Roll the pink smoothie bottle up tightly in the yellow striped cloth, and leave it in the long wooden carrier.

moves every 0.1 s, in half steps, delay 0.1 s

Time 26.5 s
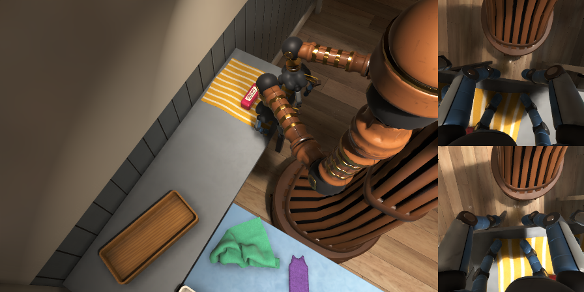C565 R566831458516598488402514488068t500455679i545500679m501543678r457499678e646738422 L542831421518598492535486407068t500545679i545500679m501457678r457502678e565739332

R501504498t500504500i495500500m499498501r503501501 Lt500495500i495500500m499503501r503498501
R500504497t500504500m499497501 L501506498t500495500
R500504497t500504500i495500500m499497501r503501501 L502506501t500495500i495500500m499503501r504498501
R500504497t500504500i495500500m499497501r504502501 L502506501t500495500i495500500m499503501r504498501
R497506498t500504500i495500500m499496500 L502506501t500495500i495500500m499503501r504498501
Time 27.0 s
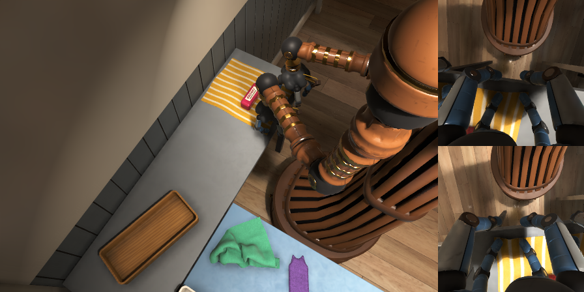C565 R565831458516598488402514488062t500459679i540500679m501541678r460498678e645738422 L541831422518598492535486407061t500540679i541500679m501460678r460502678e565739333

R497506498t500504500i495500500m499496500r504502500 L500506503t500495500i495500500m499503501r504498501
R497504498t500504500i495500500m498497501r504502501 L499506502t500495500i495500500m499503501r504498501
R497504498t500504500i495500500m498497501r503502501 L500506500t500495500i495500500m499503501r504498501
R497504498t500504500i495500500m498497501r503501501 L500506500t500495500i495500500m499503501r504498501
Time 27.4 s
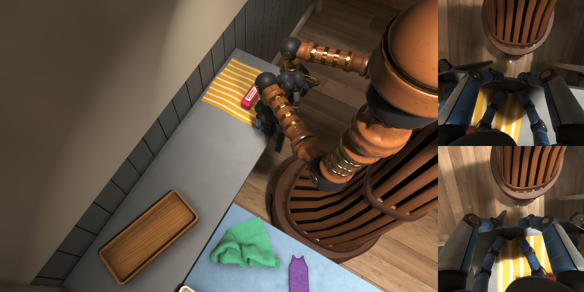C565 R564831458516598488402514488053t500464679i535500679m502536678r465499678e644739423 L541831423518598492535486407050t500534679i535500679m501464678r466502678e566739335

R497506498t500504500i495500500m498497501r504501501 L499506502t500495500i495500500m499503501r504498501
Rt500504501i495500500m498497501r504501501 L499506502t500495500i495500500m499504501r504498501
R498504496t500504500i495500500m498497501r504502501 L499506502t500495500i495500500m499503501r504498501
R497506498t500505500i495500500m498496501r504502501 L499506502t500495500i494500500m498504501r504498501
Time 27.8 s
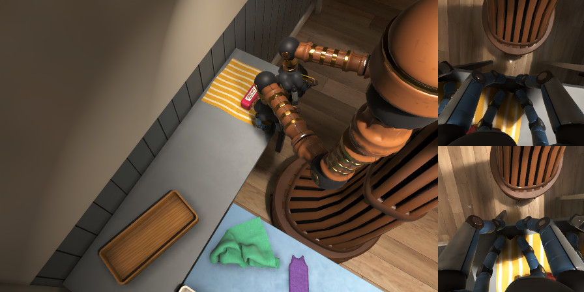C565 R563831458516598488402514488042t500469679i529500679m502531678r471498678e643739424 L540831424518598492534486407038t500527679i529500679m502470678r473502679e567739336

R497506498t500506500i495500500m498496501r504502501 L499506502t500495500i494500500m498504501r505498500
R497506498t500505500i494500500m498497501r504502501 L500506500t500494500i494500500m498504501r505498501
R497506498t500505500i494500500m498496501r504502501 L500506500t500494500i494500500m498504501r504498501
R497506498t500505500i494500500m498496501r504502501 L499506502t500494500i494500500m498504501r504499501
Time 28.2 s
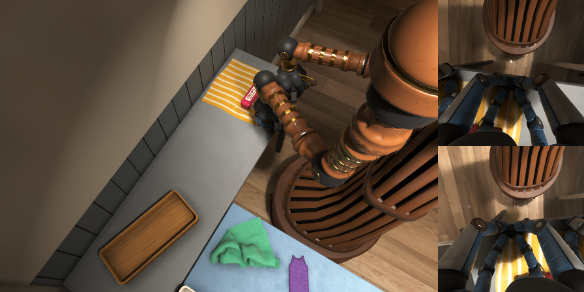C565 R561832458516598487402514487030t500476679i523500679m502525678r478498678e643739425 L540832425519598492535486407026t500521679i522500679m502475678r479501678e568739338

Rt500505500i494500500m497496501r504502501 L499506502t500494499i494500499m498504500r505499500
R500506497t500505500i494500500m497496501r504502501 L500506500t500494499i494500499m498504500r505499500
R498506496t500505500i494500500m497496501r504501501 L500506500t500495500i494500500m498504501r504499501
R497506498t500505499i493500499m497496500r504501500 L499506502t500496500i495500500r504499500
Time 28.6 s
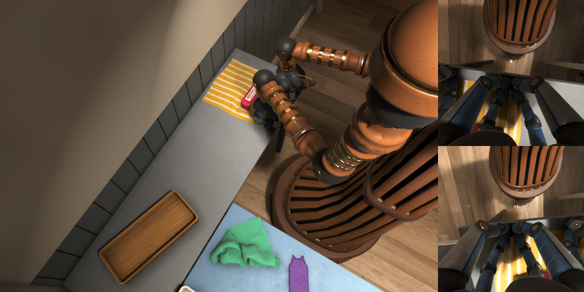C565 R560832458516598487402514487018t500482679i516500680m503520678r484499679e642739425 L539832426519598492534486407013t500514679i516500679m502481678r486501678e569739340

R497506498t500505499i493500499m497496500r504501500 L499506502t500495500i495500500m498503501r504499501
Rt500505500i493500499m497496501r504502500 L499506502t500493499i493500499m498504501r505498500
R498504499i493500501m498497501r504501501 L499508502t500493499i493500499m498504501
R497506498t500506500i492500501m498496501r504501501 L498508503t500491499i491500501m498505500r507498502
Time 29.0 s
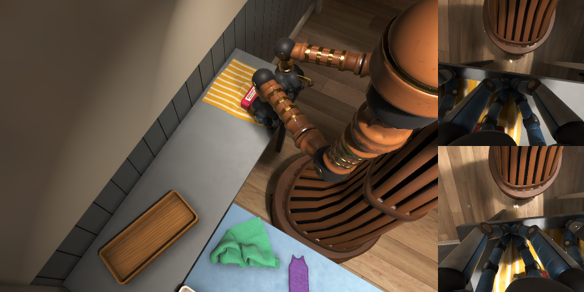C565 R559832458516598487402514487008t500486679i511500680m502514678r489499678e641739426 L539832427519598491534485407007t500512681i512500680m502485679r490502679e570739342

R496508499t500507499i491500499m498495500r506502502 L498510503t500489498i490500499m498506500r508498501
R497508498t500509498m498494500 Lm498507499r508498499
Rt500512497m498493499r501503498 Lm499510500
Rt500514497m498490500 L498514499m499510499
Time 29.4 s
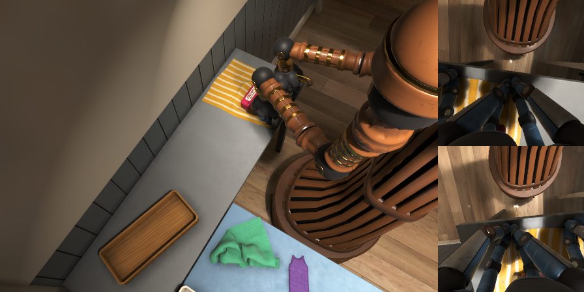C565 R558831458516598488402515488008t500485683i510499684m502513681r492497682e640739427 L539831428519598491534485407007t500514685i509500683m501487681r492503683e570739344

Rt500513495i489501495m498491496r509503497 L498514499t500483492i487499494m499511493r512496494
R503510500t500515491i483501491m498487492r517502494 L498514496t500478490i481498491m499514489r519496491
R504508498t500520488i475502487m498483488r525503490 L498510496t500475488i476498488m499518486r524495488
R504496498t500521487i474502486m497479486r524502487 L498498499
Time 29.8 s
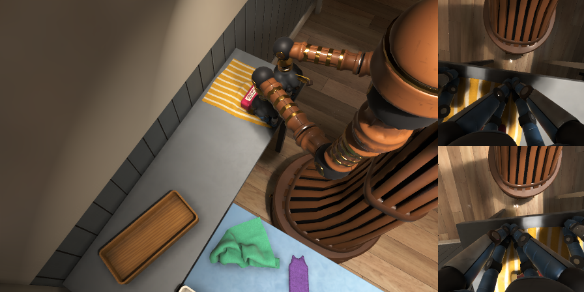C565 R558831458516598488402514488005t500486684i510498684m503511682r492498683e640739427 L538831428519598491534485407005t500514685i508501683m501489682r492504683e570739344

R501480498 L497482500
R500468500t500520489 L499466502r523499488
R500464500 L500464500
R500478500 L500478497t500478489
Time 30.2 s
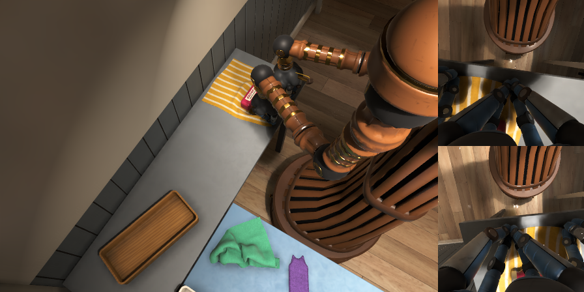C565 R558827458516598487402514487005t500488683i508500683m502512682r492499683e640739426 L538827429519598491535485407006t500511684i507499683m501486682r492501683e570739343

hold
R501500498
hold
hold
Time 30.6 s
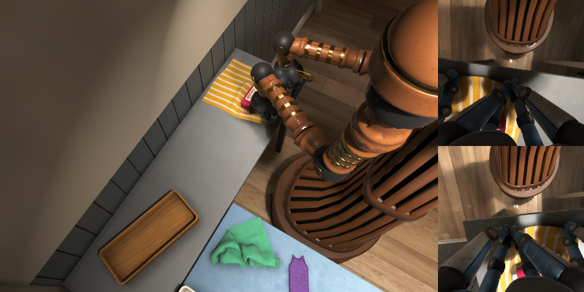C565 R558825458516598487402515487005t500488683i508500683m502512682r492499683e641739426 L538824428519598491534485407005t500511684i507499683m501486682r492500683e570739342

hold
hold
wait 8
R513496490 L515496491
R525494481 L526494483
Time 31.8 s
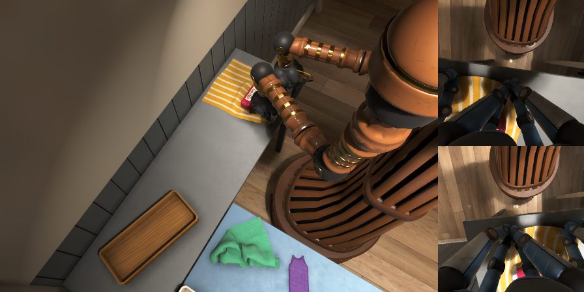C565 R558825458516598487402515487005t500488683i508500683m502512682r492499683e641739426 L537825429519598491534485407005t500511684i507499683m501486682r492500683e570739342

R535492474 L535492474
R541490471 L539490470501500498500
R541492471 L541490471
R534490476 L535490474
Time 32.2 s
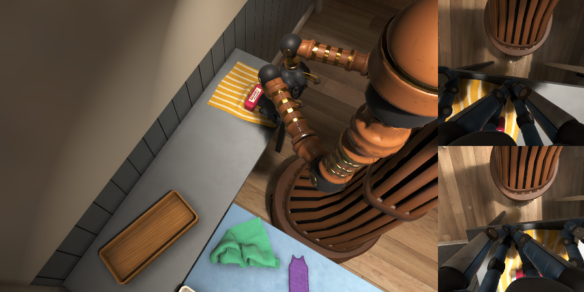C565 R563823454516598487402514487005t500488683i508500683m502513682r492499683e648738421 L543823425518598491534485407005t500511684i507499682m501486682r492500683e565739332

R515476491 L513476490500502497500
R492460507500498500500 L489460507498504499500
R475452519 L474450520498504499500
R466450524498498499500 L466448524500504500500
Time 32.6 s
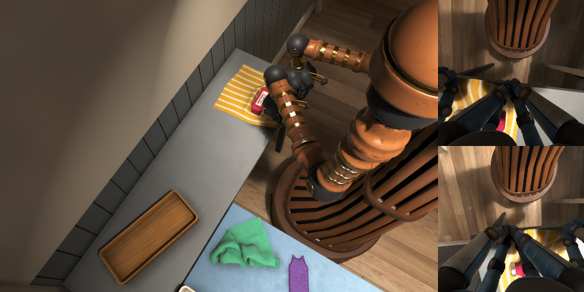C565 R568819451516598488402514487005t500488683i508500683m502513682r492499683e651737419 L548819421519598492533486407005t500511684i507499682m501486682r492500683e563739328

R461452528 L459452529500504500500
R455460531501498498500 L454460530500506500500
R450470535 L448468533499506502500
R446478536500498500500 L445478538499506502500
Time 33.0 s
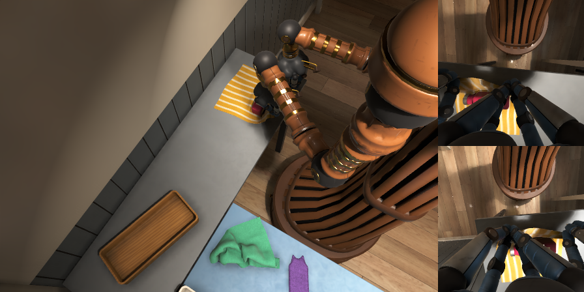C565 R559808458516598488402514486005t500488683i508500683m502513682r492499683e643739425 L538807428519598491529486405005t500511684i507499682m501486682r492500683e568739340

R444486540500496500500 L442488541499506502500
R444494540500496500500 L442496538499506502500
R447508535 L447508535500508503500
R455522531499498502500 L453524531499508504500
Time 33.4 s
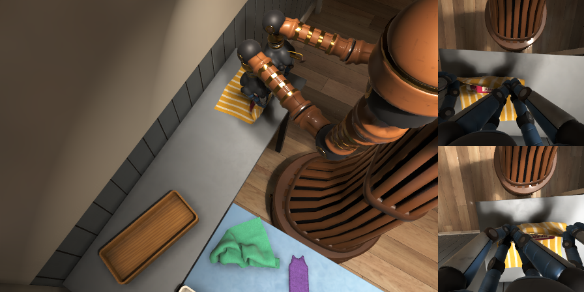C565 R546805467517598488403515483005t500488683i508500683m502513682r492499683e630739434 L525804437520597490525485404005t500511684i507499682m501486682r492500683e573736360

R467534523500496500500 L464536523499508504500
R478540516502496501500 L475542516502508504500
R488540506 L487542507502506504500e496490525
R492532504t500519489i476500487m498478487 L492536504500504503500i478501488m499522487r522500488
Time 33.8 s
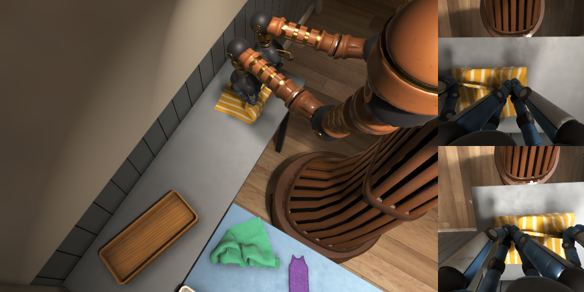C565 R538811473518598488403516481005t500488683i508500683m502513682r492499683e621739440 L517810442519597488520484403005t500511684i507499682m501486682r492500683e570732371

R480520512t500506495i490500494m498491492r510501494 L481522511t500491495i491501495m499510492r509500495
R466510521t500486497i516500499m498519500r484501499 L467512520t500513499i518501500m499487497r483500499
R460514525t500470497i534500496m498530497r466501496 L463516524502500501500t500531496i536501498m499472498r466500497
R464522523t500471497i538500496m498532498r469501495 L467522523t500530496i538501496m499471500r469499495
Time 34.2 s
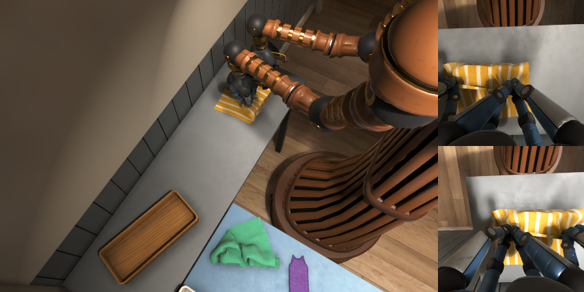C565 R533818476518598488403515481009t500485682i508500682m502514680r491499683e616738444 L512818446518598488518485403009t500513684i508499683m501485680r490501683e568729378

R475528516t500479499i529500498r471500498 L476526514t500522497i530500497m500475500r471499497
R485528509t500492499m500510500 L487530507t500509498m500489500r486500499
R492530504r492500501 L490534503i508498501m500496499
R492532504i506501502 L492540501i509497504
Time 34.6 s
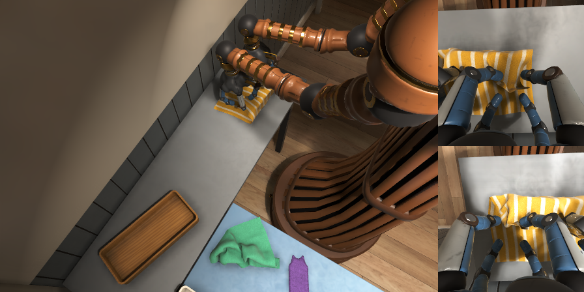C565 R527823481518598488403515481069t500456679i540500677m500545678r458500679e609735449 L506823451519598488517485403068t500543680i538502676m500456679r457500678e562724386

R485516509 L488526506i508499503
R479494514i502500501 L480498512i506500502
R476474514i499500500 L476476514i501501500
R477462513 L479464511i498501500
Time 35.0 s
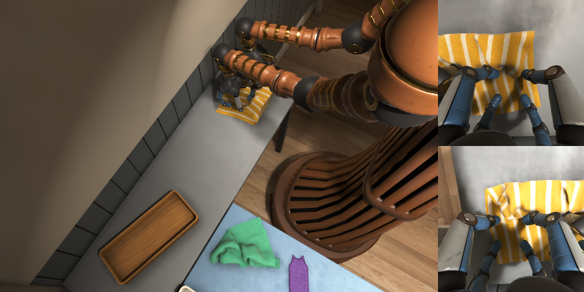C565 R523827483518598488403515481070t500455679i546500679m500545679r455500679e605734452 L502827453518598488518485403069t500544679i547499679m500455679r455500679e557721390

R488472506 L488472506
hold
L500498497
hold
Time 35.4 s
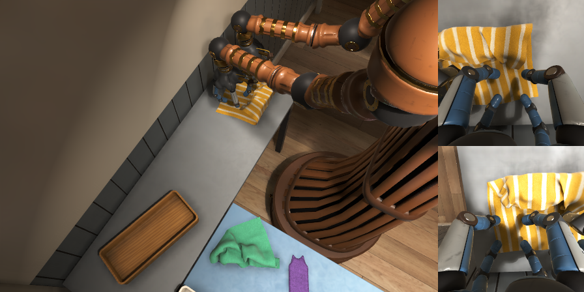C565 R520822485517598488403515481070t500455679i545500679m500545679r455500679e603733453 L499823455517598488518485403069t500544679i545500679m500455679r455500679e556720391

hold
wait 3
L501498496
hold
hold
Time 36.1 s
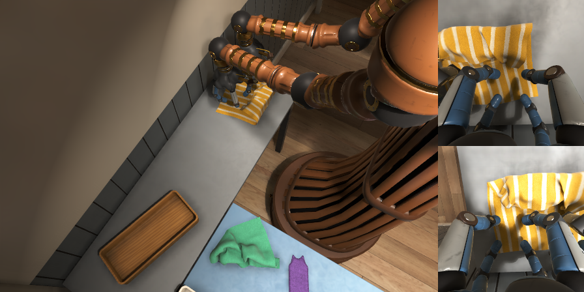C565 R520822485517598488403515481070t500455679i545500679m500545679r455500679e603733453 L499823455517598488518485403069t500544679i545500679m500455679r455500679e556720391

hold
R496496502502498504500 L496496499502500504500
R489492507505498509500 L489492501505500509500
R483488515510500516500 L479488504510498516500
R477484520516500522500 L471484508514498521500
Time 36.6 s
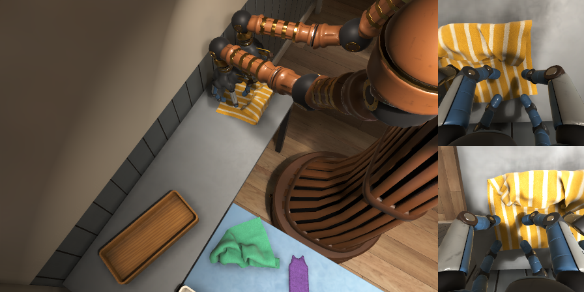C565 R519822486514599490403512480070t500455679i545500679m500545679r455500679e604734453 L497822455514599490518487402069t500544679i545500679m500455679r455500679e557721390

R472482523519500525500 L464482510517498526500e525518474
R467480525519500528500 L462480513519498528500e525520471
R469480527519500528500 L460482512519496528500
R469480527519498528500 L461482510519496528500
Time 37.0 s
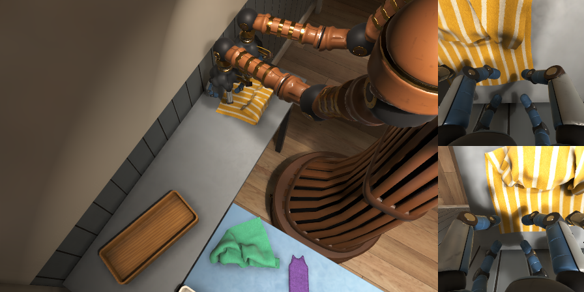C565 R512818492496600503402497481070t500455679i545500679m500545679r455500679e610736449 L489818458496600502521503402070t500544679i545500679m500455679r455500679e563726383

R472480523517498526500 L461482510517498526500
R476482521516500525500 L467484510516498525500
R482488516514500518500 L475488506512498520500
R487492510510500513500 L485492503509500512500
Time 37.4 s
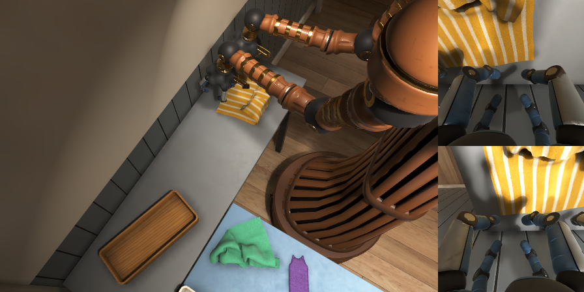C565 R505814499477596515404480479070t500455679i545500679m500545679r455500679e616737445 L480815462476596514521519404070t500544679i545500679m500455679r455500679e566730375

R495496503 L493494502
hold
hold
hold
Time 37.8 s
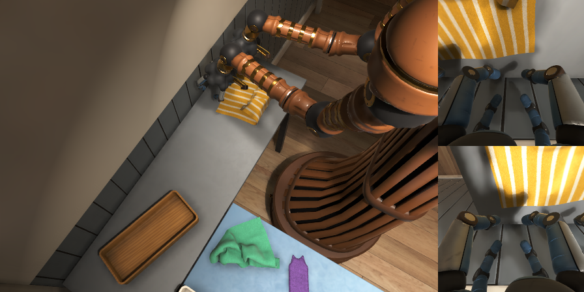C565 R503813501472594519406476478070t500455679i545500679m500545679r455500679e617738444 L477813463471594518520524405070t500544679i545500679m500455679r455500679e566731373

R497512495500496500500 L503514490502494501500
R491530493500492500500 L504530482502490501500
R485546490500488500500 L504546475500486500500
R483556489500486500500 L504556472500482500500
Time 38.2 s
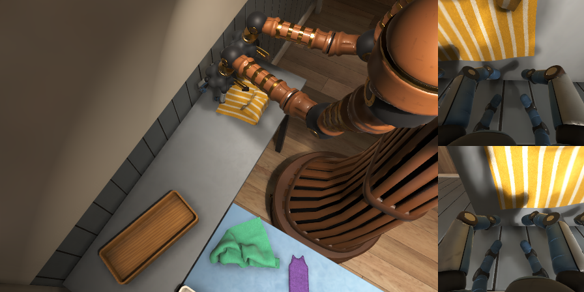C565 R502817500471594518406476475070t500455679i545500679m500545679r455500679e616738445 L478817461470594517523524406070t500544679i545500679m500455679r455500679e567731372

R489552491502490501500 L502552478500486500500
R497540495 L501540488500494500500
R501526496 L502528494
R502516497 L504518495
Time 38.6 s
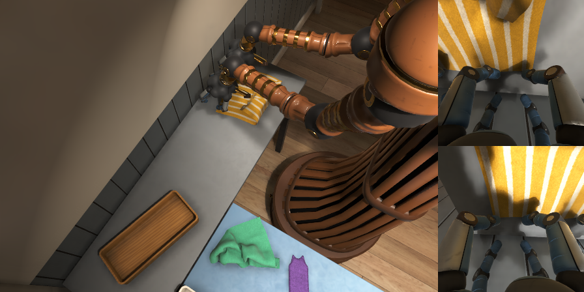C565 R499828499470594516408476468070t500455679i545500679m500545679r455500679e613737447 L478828457469594514532524408070t500544679i545500679m500455679r455500679e566731372

L502510497
Lt500503500i501501500
Rt500498501i501499500 Lt500504501
hold
